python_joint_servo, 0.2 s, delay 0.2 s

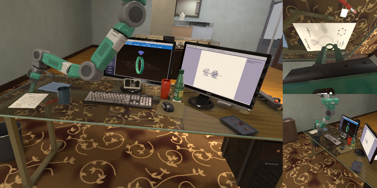R joints -28 30 48 82 -8 -87 -42, 593 -12 76, 34 15 -93, -38 93 1, 26. Torso joints 214. Base. Camera -103 968 528, 2 -92 -40, -100 -5 7
arm.servo_j([-0.483, 0.529, 0.843, 1.433, -0.132, -1.515, -0.738])
arm.gripper.move(0.026)
torso.move(0.214)
base.move(0.000, 0.000, 0.000)

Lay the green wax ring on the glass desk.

arm.servo_j([-0.448, 0.555, 0.838, 1.395, -0.151, -1.491, -0.739])
arm.gripper.move(0.024)
